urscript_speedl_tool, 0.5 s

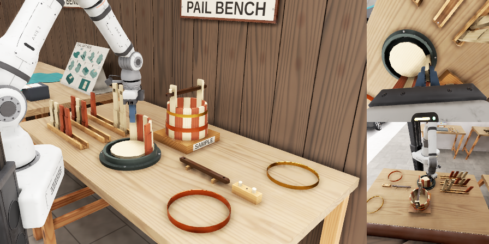R -189 424 1178, 0 100 0, 4 0 100, 9. Base. Camera 547, 0 35 94, 100 -1 0

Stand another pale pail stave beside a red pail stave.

speedl(in_tool([0.000, 0.000, 0.002, 0.00, 0.00, 0.00]), a=5)
rq_move(190)
set_base([0.000, 0.000, 0.000])
